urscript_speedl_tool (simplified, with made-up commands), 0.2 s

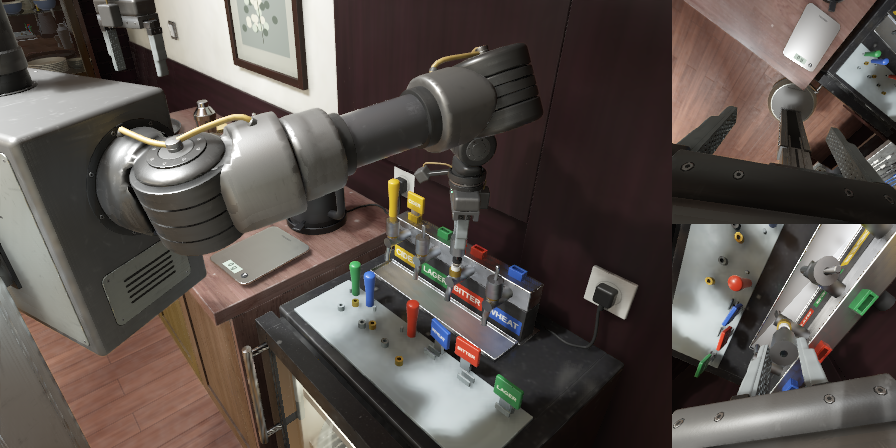R 229 546 810, 0 100 0, 15 0 99, 32. L -384 207 932, 0 100 0, 87 0 -50, 110. Base. Camera 766, -2 53 85, 100 4 0

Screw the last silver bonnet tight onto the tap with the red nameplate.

right: speedl(in_tool([-0.001, 0.000, 0.022, 0.00, 0.00, 0.00]), a=5)
right: rq_move(192)
left: speedl(in_tool([0.000, 0.000, 0.000, 0.00, 0.00, 0.00]), a=5)
left: rq_move(0)
set_base([0.000, 0.000, 0.00])
